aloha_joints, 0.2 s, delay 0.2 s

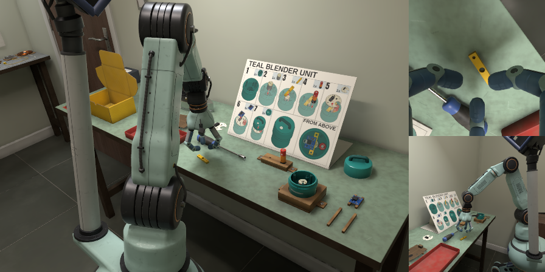R joints -32 10 116 -9 43 -68, 339 219 56, 2 1 -100, -29 96 0, 30, tips 0 -25 132, 19 11 133, -19 11 133. Torso joints 146. Base. Camera -364 -526 687, 60 63 -50, 68 -73 -10
[-0.567, 0.178, 2.028, -0.162, 0.754, -1.195, 0.21, 0.000, -0.025, 0.132, 0.019, 0.011, 0.133, -0.019, 0.011, 0.133, 0.146, 0.000, 0.000, 0.000]

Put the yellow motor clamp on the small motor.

[-0.577, 0.247, 2.009, -0.167, 0.721, -1.183, 0.19, 0.000, -0.022, 0.132, 0.018, 0.010, 0.133, -0.019, 0.010, 0.133, 0.146, 0.000, 0.000, 0.000]
